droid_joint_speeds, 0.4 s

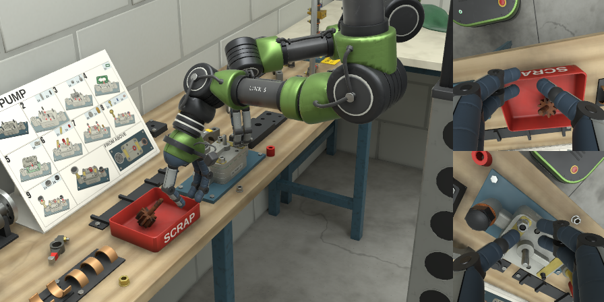R joints -41 0 84 -40 -84 -88, 414 -28 893, 0 0 -100, -68 73 0, 20, tips 0 -19 145, 12 18 146, -12 18 147. L joints -7 -15 99 -40 -80 -93, 372 255 892, 0 0 -100, 27 96 0, 20, tips 0 19 145, 12 -18 147, -12 -18 146. Torso joints 821. Base. Camera -284 1150 1578, 47 -75 -47, -86 -51 -3

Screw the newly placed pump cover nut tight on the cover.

[0.03, 0.01, -0.08, 0.00, 0.02, 0.08, 0.84, 0.000, 0.000, 0.000, 0.000, 0.000, 0.000, 0.000, 0.000, 0.000, 0.00, 0.00, 0.00, 0.00, 0.00, 0.00, 0.85, 0.000, 0.000, 0.000, 0.000, 0.000, 0.000, 0.000, 0.000, 0.000, 0.000, 0.000, 0.000, 0.000]
